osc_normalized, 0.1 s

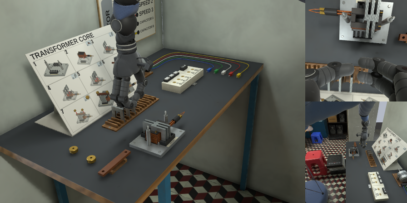R 551 -602 920, -2 0 -100, 83 56 -2, 6, tips 0 -15 159, 15 13 160, -15 13 160. Camera 833 262 1390, -34 -82 -46, -92 40 -5

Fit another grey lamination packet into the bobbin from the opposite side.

[0.057, -0.122, -0.011, 0.007, -0.002, 0.001, 0.92, 0.000, 0.000, 0.000, 0.000, 0.000, 0.000, 0.000, 0.000, 0.000]
